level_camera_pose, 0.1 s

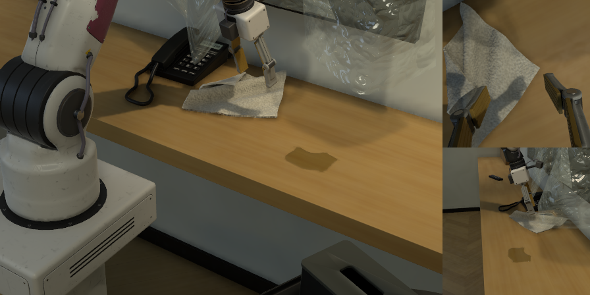R 95 729 1454, 25 95 21, 67 -1 -74, 79. Camera 1587, 1 54 84, 100 -3 0
R524682613525595521567499426079

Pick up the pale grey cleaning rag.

R522692624525594523567500426079
